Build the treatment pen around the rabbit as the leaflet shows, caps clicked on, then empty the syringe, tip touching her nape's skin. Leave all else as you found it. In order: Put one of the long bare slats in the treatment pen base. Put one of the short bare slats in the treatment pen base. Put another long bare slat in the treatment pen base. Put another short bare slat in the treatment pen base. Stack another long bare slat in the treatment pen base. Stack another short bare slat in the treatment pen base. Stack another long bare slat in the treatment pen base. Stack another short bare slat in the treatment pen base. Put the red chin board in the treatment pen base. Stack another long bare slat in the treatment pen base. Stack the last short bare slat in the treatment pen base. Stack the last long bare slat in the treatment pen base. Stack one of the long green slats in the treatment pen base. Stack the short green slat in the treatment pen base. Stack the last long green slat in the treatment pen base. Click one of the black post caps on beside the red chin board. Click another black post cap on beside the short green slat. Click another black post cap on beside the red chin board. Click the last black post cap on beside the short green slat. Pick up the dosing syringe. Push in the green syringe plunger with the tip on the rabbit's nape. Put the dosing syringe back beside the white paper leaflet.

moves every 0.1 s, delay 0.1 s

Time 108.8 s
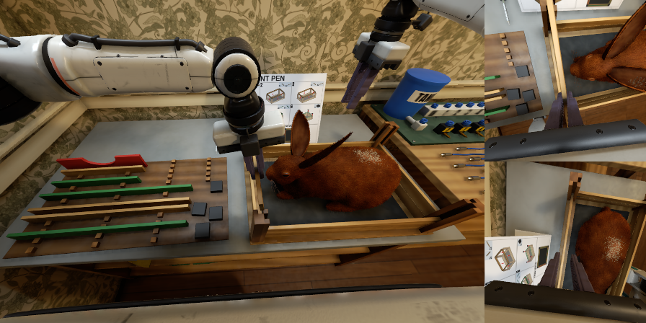C550 R585572365500600500505500400026e592514291 L509589307519598503598481505009e422521292 E497550

hold
L500501501
L499502501
L499504501
L499506501
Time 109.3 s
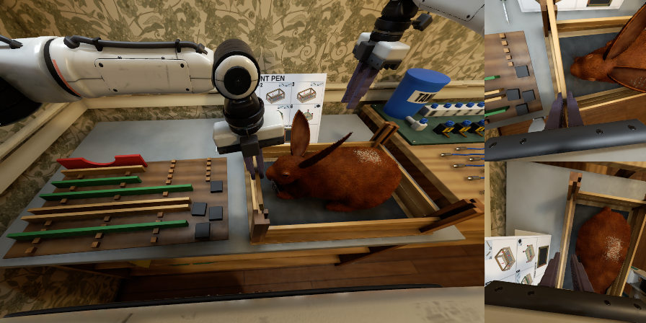C550 R585572365500600500505500400026e592514291 L509590308519598503598481505009e422521292 E497550

L499506500501501500500
L497504499
L498502497500501500500
L500502496499500500500
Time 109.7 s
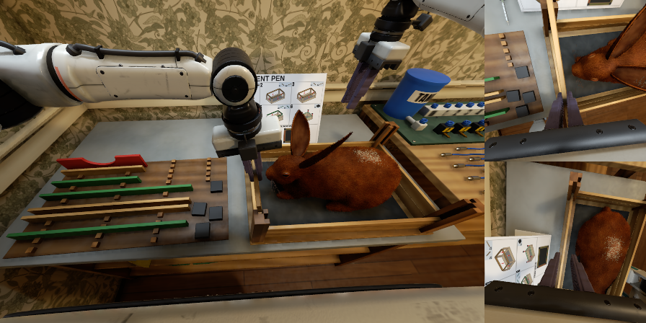C550 R585572365500600500505500400026e592514291 L508592308519598504598481504009e422522292 E497550

L501502497
L501501499499500500500
L500500499498499500500
L499500500
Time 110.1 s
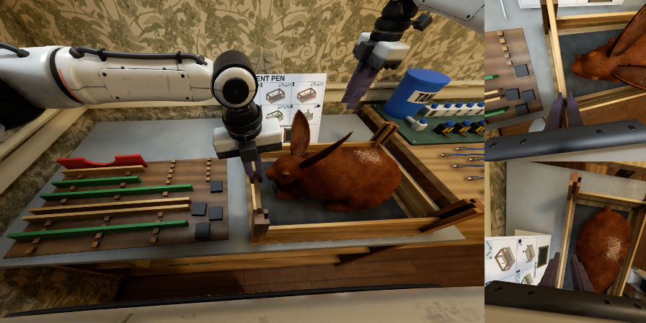C550 R585572365500600500505500400026e592514291 L508593307519598502598481504009e422523292 E497550

L500501500499499503500
L500501501499500508500
L501503501499500512500
L501504501500500512500
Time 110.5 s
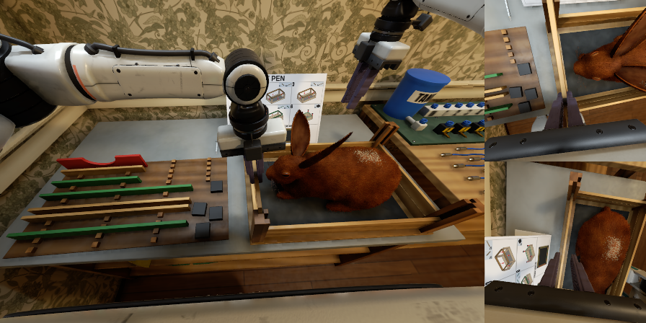C550 R585572365500600500505500400026e592514291 L508593307513599500599487505009e426522293 E497550

L501504500501500509500
L500502500
L499500500500500501500
hold
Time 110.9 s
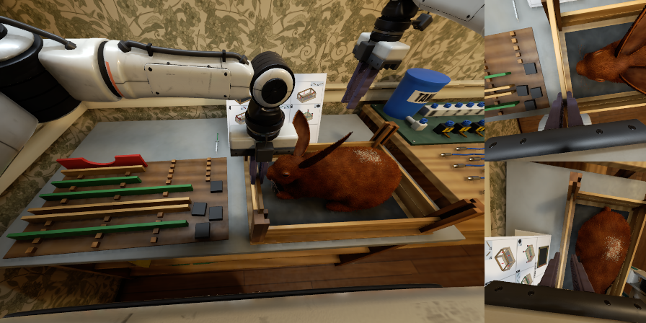C550 R585572365500600500505500400026e592514291 L509595307500600500600500505009e435520294 E497550

hold
L500510500e500501500
L500522500
L500536500
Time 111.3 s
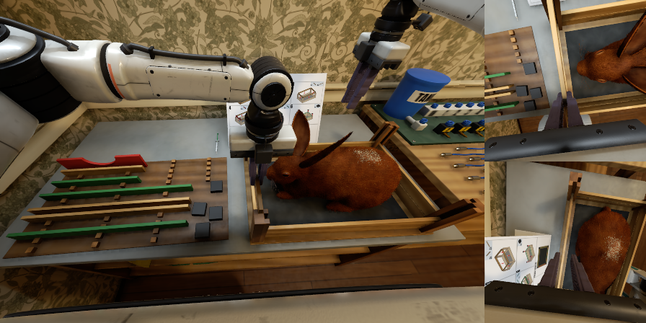C550 R585572365500600500505500400026e592514291 L508597307500600500600500505009e435520294 E497550

L500545500
L500546500
L500540500e505520502
L500528500e504513501
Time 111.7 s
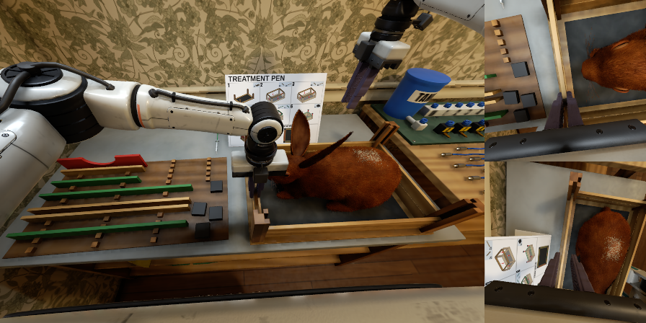C550 R585572365500600500505500400026e592514291 L508616307500600499600500505009e436531295 E497550

L500516500e500506500
L500507500
hold
hold
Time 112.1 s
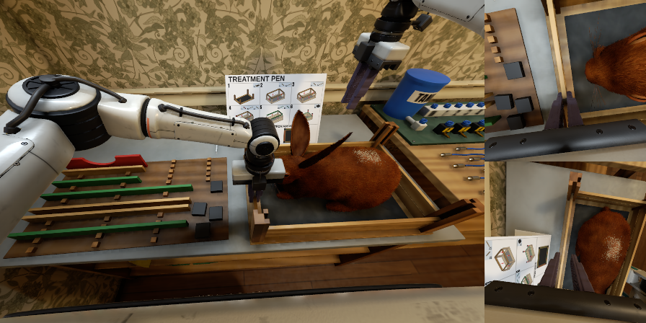C550 R585572365500600500505500400026e592514291 L509622307500600500600500505009e437534296 E497550

hold
L499502500500500500510
L499502500500500500506
hold
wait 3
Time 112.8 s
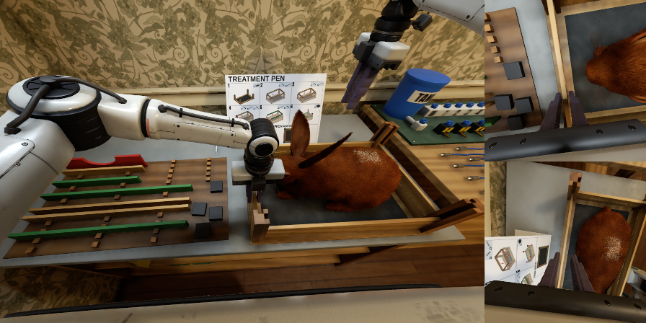C550 R585572365500600500505500400026e592514291 L508623307500600500600500505015e437534295 E497550

L500495499
L500487500
L500472500
L500455500
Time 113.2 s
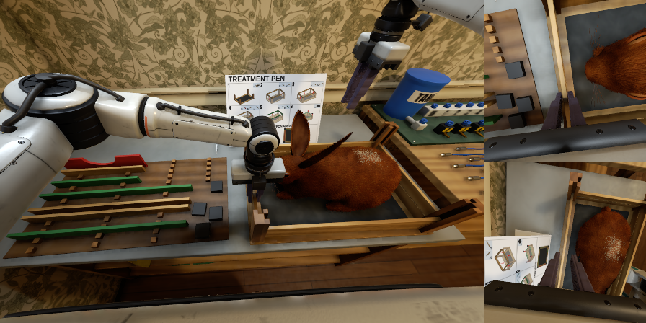C550 R585572365500600500505500400026e592514291 L508621307500600500600500505015e437533295 E497550

L495449502499499500500e493473497
L485452505499496500500e484473495
L470466510500490500500e473482494
L455486516500483500500e460492492
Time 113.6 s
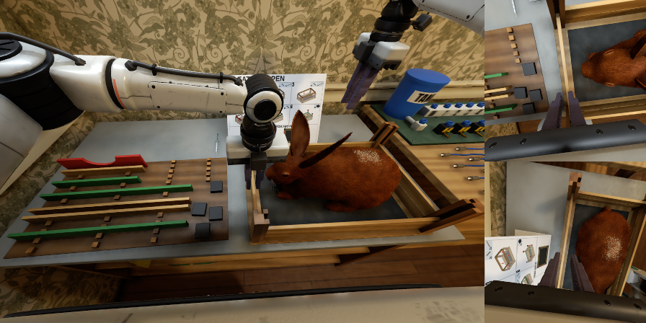C550 R585572365500600500505500400026e592514291 L507602308500600500600500507015e432522294 E497550

L445499519499479500500e456498490
L441503520499478501500e455501487
L441503520500478501500e458502485
L441503520500478501500e460503483
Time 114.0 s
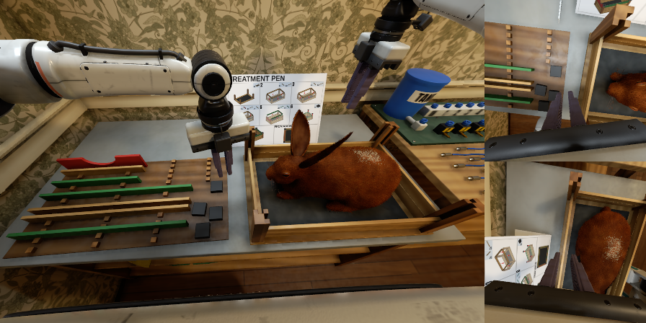C550 R585572365500600500505500400026e592514291 L483596316500600500593500537015e413520289 E497550

L440503520500478501500e463502481
L441504520500478500500e467504481
L441503520500478500500e471504481
L441503520500479501500e476505483
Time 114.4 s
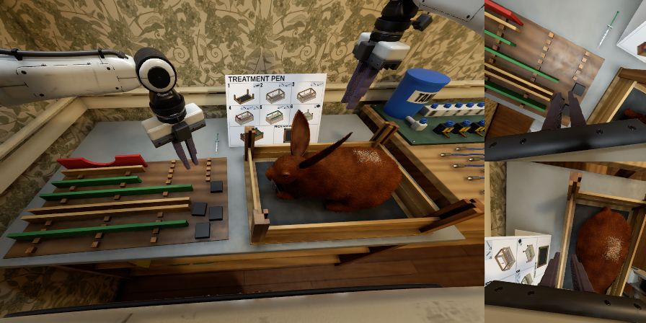C550 R585572365500600500505500400026e592514291 L457598325501600500575499566015e396522281 E497550

L441503520500479501500e480506485
L441503520500478501500e483505486
L441503520500478501500e486504487
L441503520500479501500e491504492
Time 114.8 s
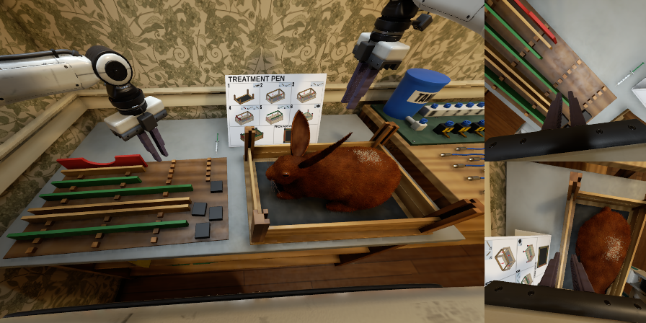C550 R585572365500600500505500400026e592514291 L434599333500600500553500585015e386524274 E497550

L441503520500479501500e494505495
L441503521501478501500e497505498
L445503519501478501500e501504502
L454504516500477501500e505505505
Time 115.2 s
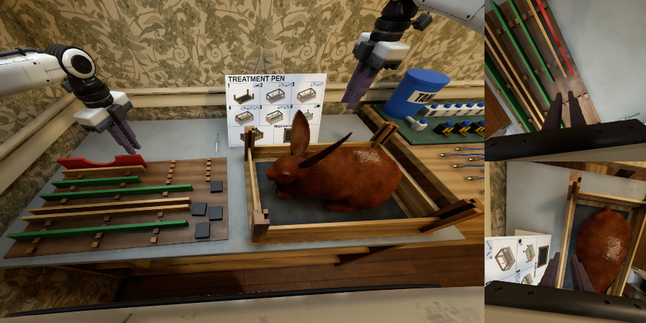C550 R585572365500600500505500400026e592514291 L404600343500600499518501598015e383526271 E497550

L463510514501482501500e506508508
L470520512501491501500e507511508
L479525508
L490524504
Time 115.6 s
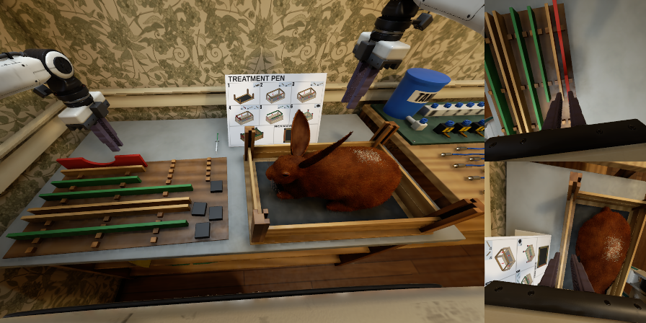C550 R585572365500600500505500400026e592514291 L386605348500600499492501600015e386530274 E497550

L498517502
hold
L501501501
hold
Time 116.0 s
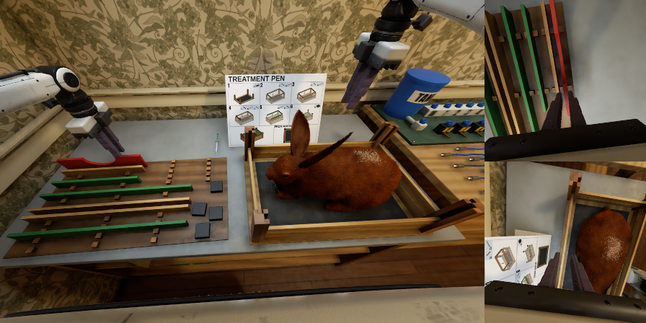C550 R585572365500600500505500400026e592514291 L384613349500600499492501600015e387534276 E497550

hold
L500504500
L500509500
L500513500
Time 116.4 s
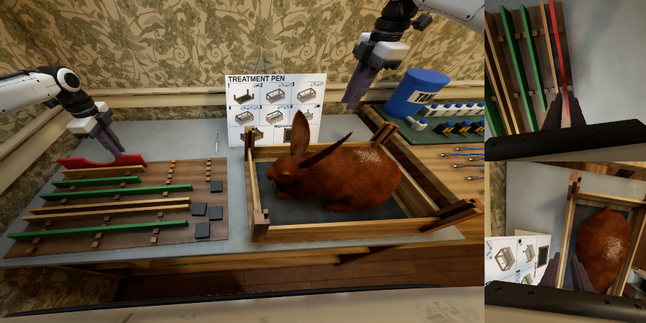C550 R585572365500600500505500400026e592514291 L384613350500600500492500600015e387534276 E497550

L500514500
L500514500
L500513501
L501512500
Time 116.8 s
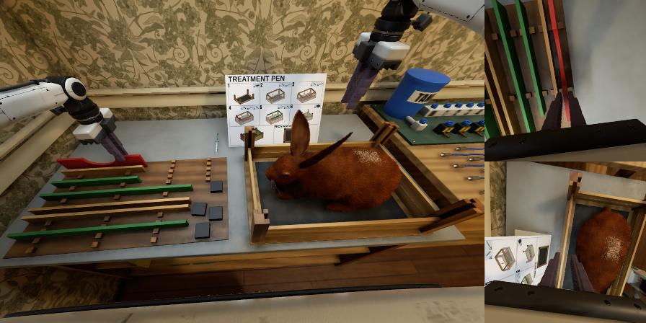C550 R585572365500600500505500400026e592514291 L383619350500600500492500600015e387537276 E497550

L501511500
hold
L500502500
hold
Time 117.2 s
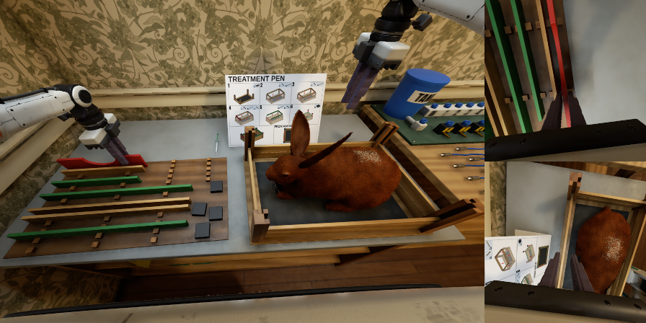C550 R585572365500600500505500400026e592514291 L384624350500600500492500600015e388539277 E497550

hold
L500500500500500500485
hold
hold
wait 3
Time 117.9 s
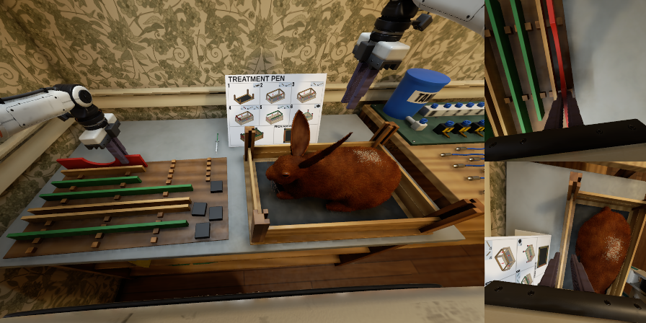C550 R585572365500600500505500400026e592514291 L384624350500600500492500600009e388539277 E497550

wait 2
L499490500
L499478500
L500462500e497480497
L504451499500501500500e496474496
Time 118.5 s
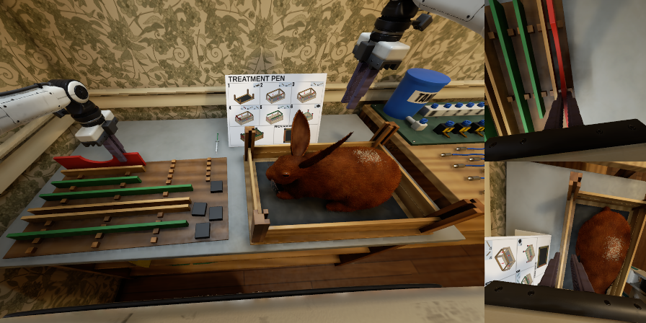C550 R585572365500600500505500400026e592514291 L384621350500600500492500600009e387537276 E497550

L517453494500506499500
L532463488501511499500
L546474483501516499500
L556481480501520498500e492489489
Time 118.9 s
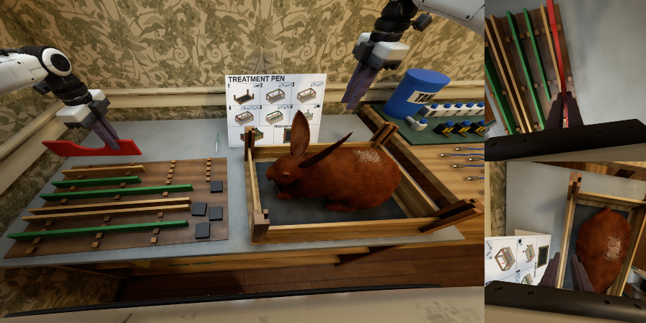C550 R585572365500600500505500400026e592514291 L391600347500600501501499600009e383528272 E497550

L560484479502521498500e496490494
L561484479502521498500e500491498
L561484479502521498500e504490502
L561484479501521498500e507490505
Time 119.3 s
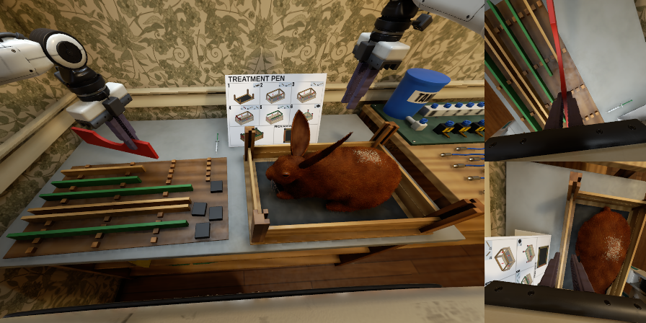C550 R585572365500600500505500400026e592514291 L416592338503600504531495595009e381523268 E497550

L561483479501521498500e511491509
L561484479502521498500e513492511
L561484479502521497500e516491513
L561484478502521497500e520489515
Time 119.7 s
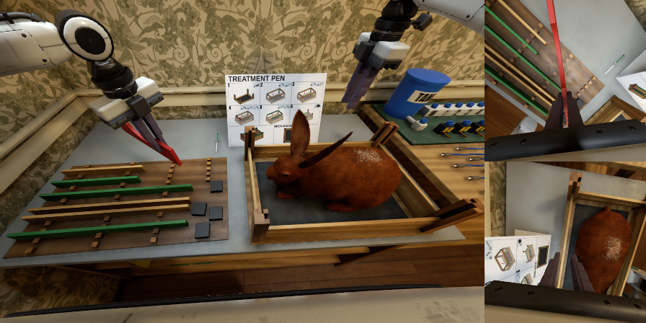C550 R585572365500600500505500400026e592514291 L443585329507600506560491580009e385518271 E497550

L559485478502523498500e523490516
L558486477503525498500e525491516
L558489475503523498500e527492516
L558493472502521498500e530493517
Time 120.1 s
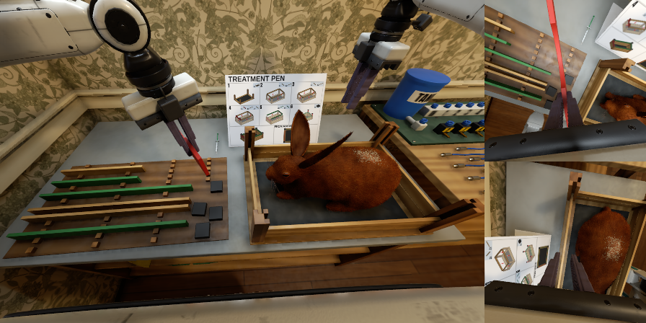C550 R585572365500600500505500400026e592514291 L466579320511599506581488558009e395514278 E497550

L557497469502523498500e532494516
L555500468502524497500e532498515
L547502472502522497500e529500512
L537504479502517498500
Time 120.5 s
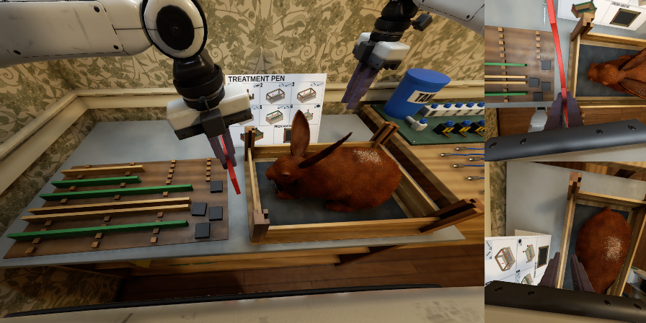C550 R585572365500600500505500400026e592514291 L494577305516599504596483521009e410511286 E497550

L527508488502509499500
L518510496501503499500
L509507500
hold
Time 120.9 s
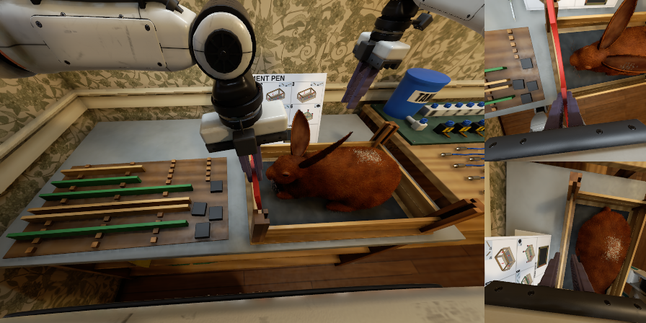C550 R585572365500600500505500400026e592514291 L507580299518598504598481504009e420512289 E497550

L500500500
hold
hold
L499501501
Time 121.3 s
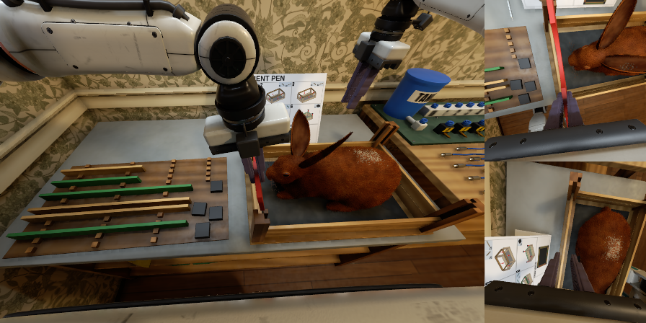C550 R585572365500600500505500400026e592514291 L508580299519598504598481505009e420513290 E497550

L499503502
L500505501
L500506500
L498505499501501500500
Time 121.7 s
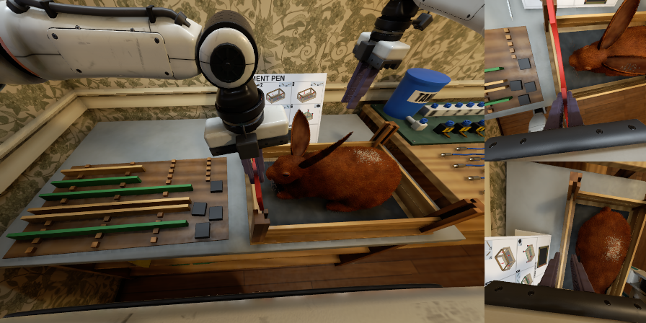C550 R585572365500600500505500400026e592514291 L508582299519598504598481505009e420514290 E497550

L496503498501502500500
L498501497500501500500
L501501497499499501500
hold
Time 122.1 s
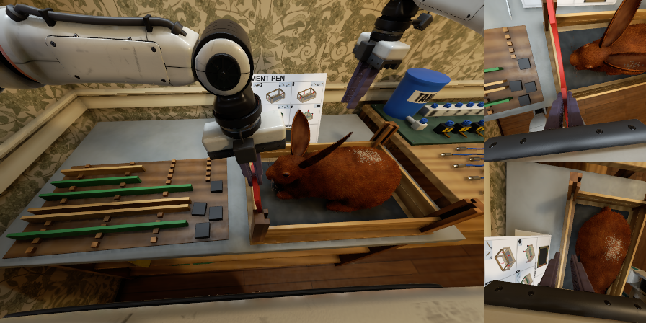C550 R585572365500600500505500400026e592514291 L507583298519598504598481504009e419514290 E497550

L501500500499500500500
L500500500499499499500
L500500500499498500500
L502501501499499506500
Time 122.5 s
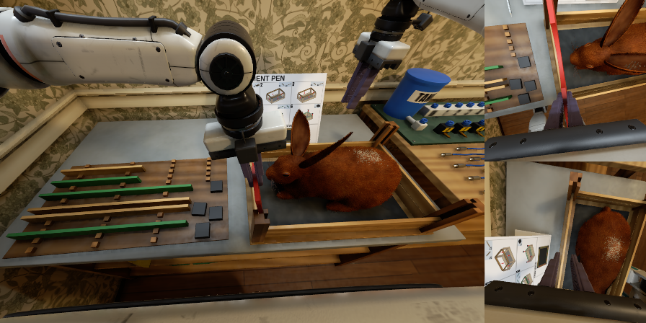C550 R585572365500600500505500400026e592514291 L507584298519598502598481505009e420515290 E497550

L504502501499501511500
L505503501499500513500
L504504501500500511500
L502503501501500506500e517494500
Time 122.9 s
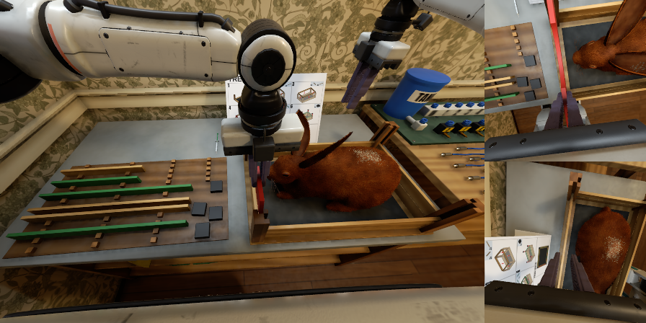C550 R585572365500600500505500400026e592514291 L509585299503600500600497506009e430513291 E497550

hold
hold
hold
L500506500
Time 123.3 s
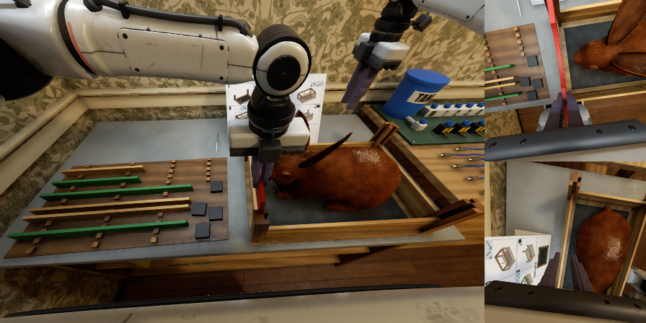C550 R585572365500600500505500400026e592514291 L509586299500600501600500505009e435512292 E497550

L500514500
L500526500
L500534499
L500532499e503513503
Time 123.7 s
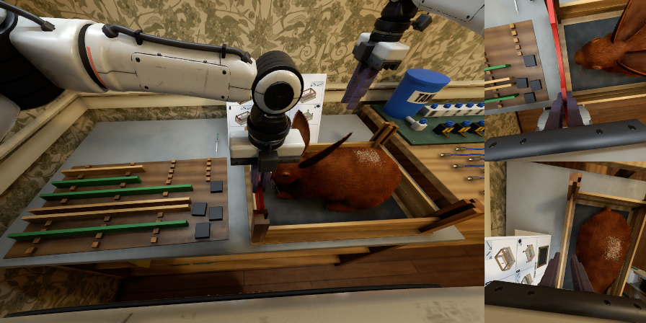C550 R585572365500600500505500400026e592514291 L509594299500600501600500506009e435515293 E497550

L501524500
L500516501
L500511501500500500500
L500505500
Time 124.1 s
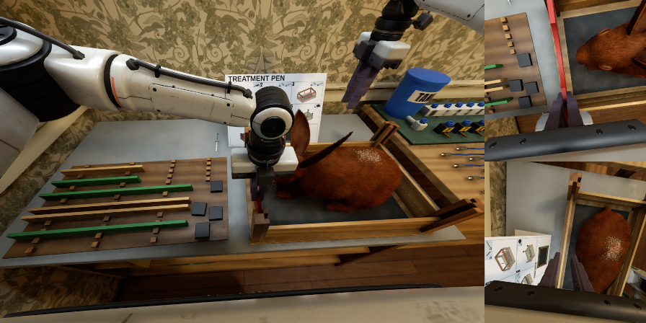C550 R585572365500600500505500400026e592514291 L509604299500600501600500505009e436520294 E497550

hold
hold
L500503500500500500510
L500503500500500500506
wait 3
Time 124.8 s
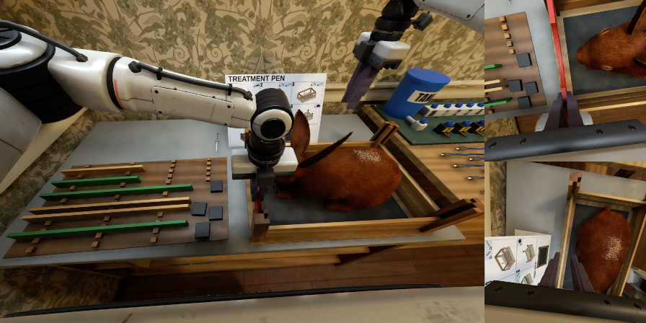C550 R585572365500600500505500400026e592514291 L509604299500600500600500505009e436521294 E497550

hold
L500494500
L500484500
L500469500
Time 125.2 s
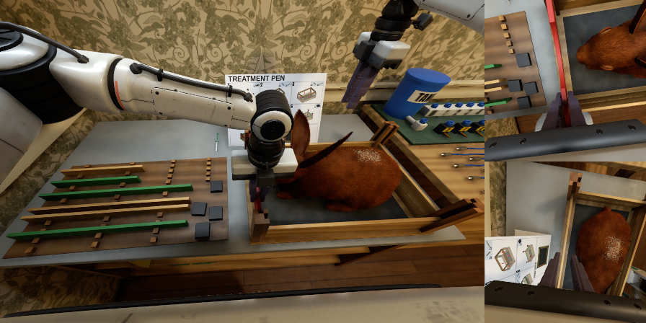C550 R585572365500600500505500400026e592514291 L509604299500600500600500505015e436521294 E497550

L499452500e497476494
L492449500500497500500e491473492
L478458499500493500500e478478491
L461478499499488500500e463487490
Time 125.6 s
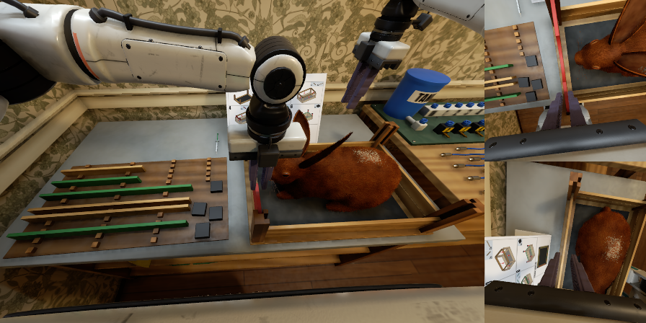C550 R585572365500600500505500400026e592514291 L508586299500600501600500507015e433512292 E497550

L446499499499482500500e450496488
L438512499499479500500e443504484
L436516499500479501500e442508480
L436516499500479501500e444510475
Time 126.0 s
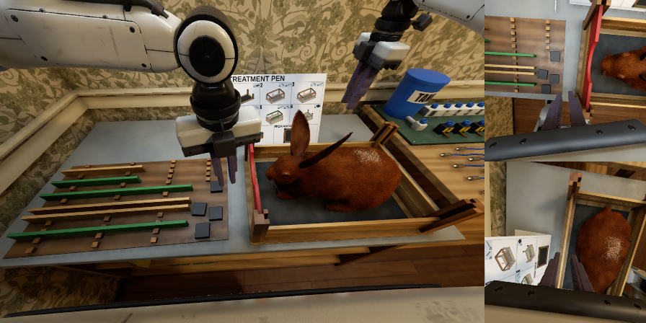C550 R585572365500600500505500400026e592514291 L486583298501600500595499532015e412509286 E497550

L436516498499479501500e446511470
L435516498499478501500e449514465
L435516499499478501500e453517461
L436516499499479501500e457517457
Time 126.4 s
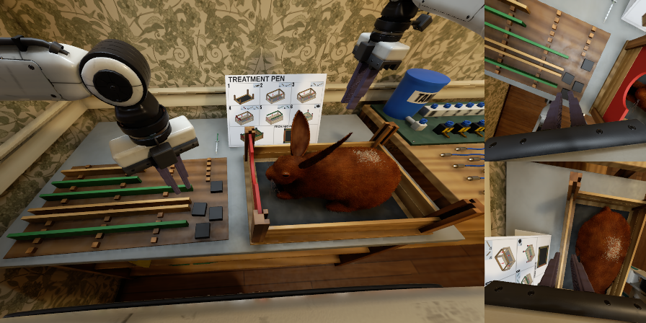C550 R585572365500600500505500400026e592514291 L458590298500600500579499561015e387515272 E497550

L436515499500479501500e463518455
L436515499500479501500e468518453
L436516499500479501500e474519454
L436516499500479501500e480519456
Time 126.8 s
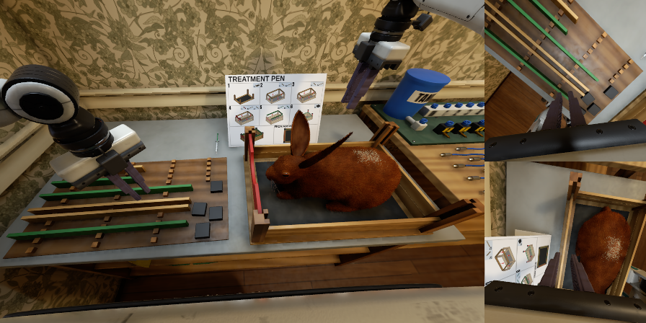C550 R585572365500600500505500400026e592514291 L433596298501600500559500581015e370523251 E497550

L435516499499479501500
L435515499499479501500
L435515499500479501500
L440515499500478502500
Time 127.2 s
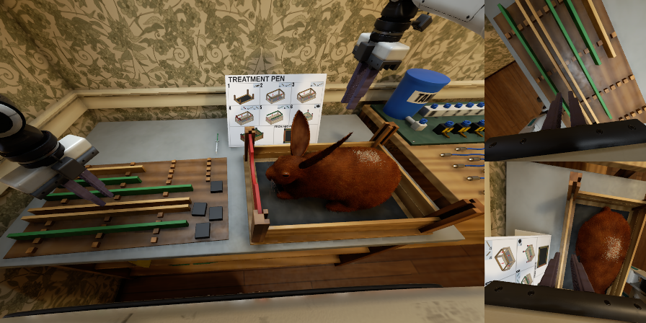C550 R585572365500600500505500400026e592514291 L401604297501600499526500597015e363531233 E497550

L447514500500477502500
L457518501500482501500
L467525500500491501500
L477529500
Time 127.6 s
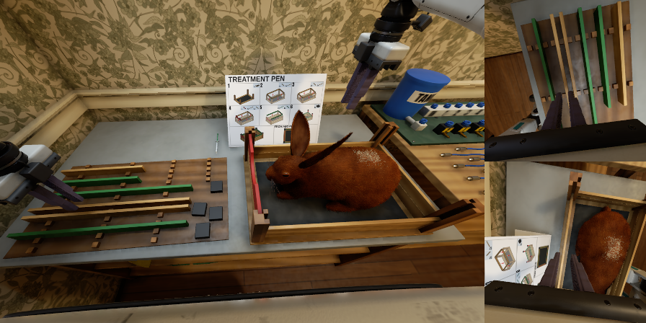C550 R585572365500600500505500400026e592514291 L378611296501600499495501600015e361535224 E497550

L488526500
L496518500
hold
hold
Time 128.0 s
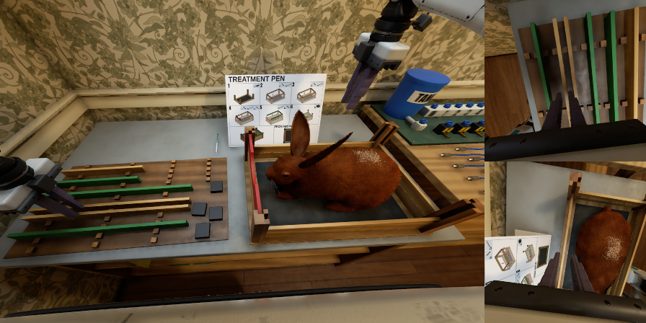C550 R585572365500600500505500400026e592514291 L371622296500600499493501600015e361536225 E497550

hold
L500505501
L500511501
L500514500
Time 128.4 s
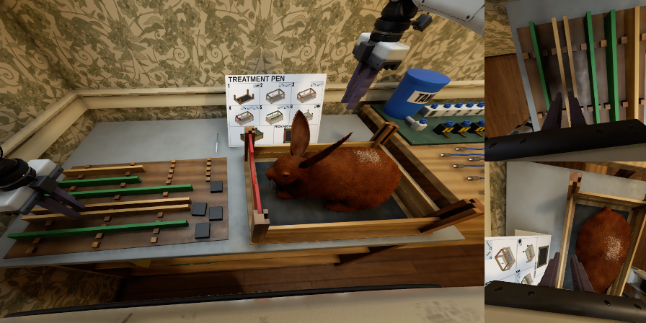C550 R585572365500600500505500400026e592514291 L371623296500600499493501600015e361536225 E497550

L500514500
L500513500
L500512500
L500507500
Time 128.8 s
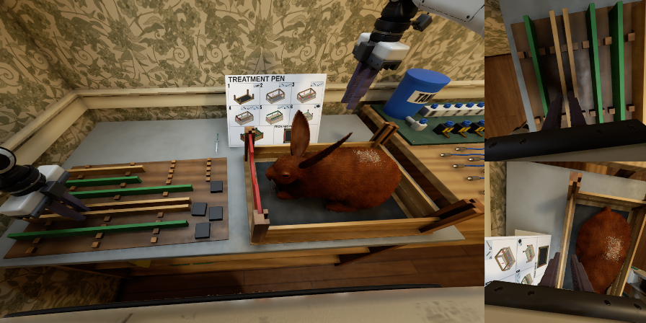C550 R585572365500600500505500400026e592514291 L371629296500600499493501600015e362537227 E497550

hold
hold
hold
L500500500501500500485
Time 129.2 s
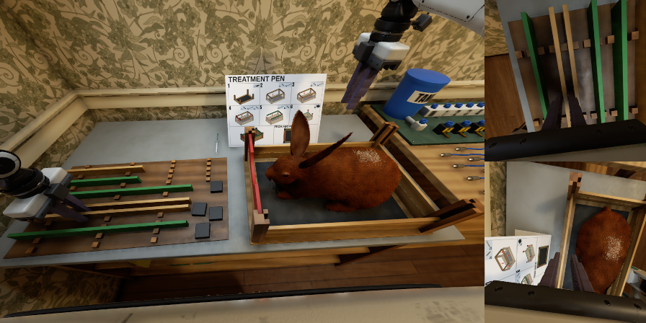C550 R585572365500600500505500400026e592514291 L371631296500600499493501600015e362537227 E497550

hold
L500500500
hold
hold
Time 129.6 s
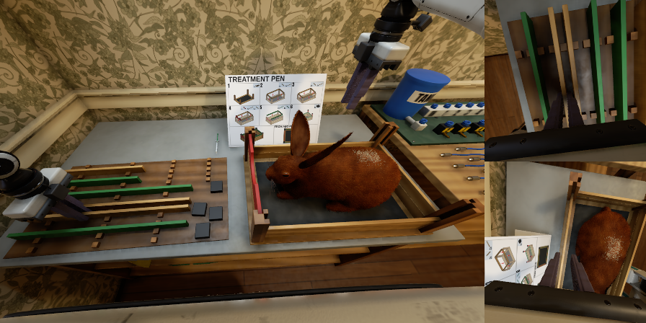C550 R585572365500600500505500400026e592514291 L371631297500600500492500600009e362537227 E497550

hold
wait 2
R496495498 L500491500
R492488495 L500480500
R485477491 L500465500
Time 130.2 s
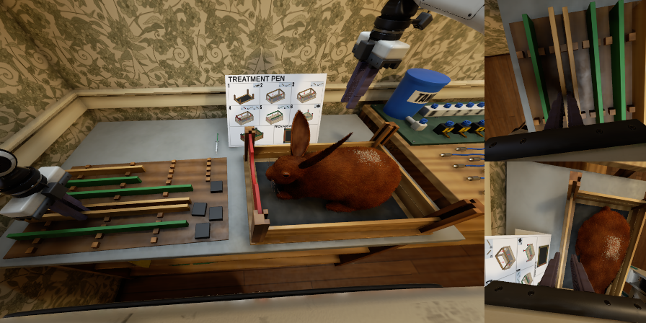C550 R583571365500600500505500400026e592514291 L371628296500600500492500600009e362537226 E497550

R479467487 L502452500
R474464481e501478490 L512449497
R471466475e504477487 L524451494
R470476467 L536456491
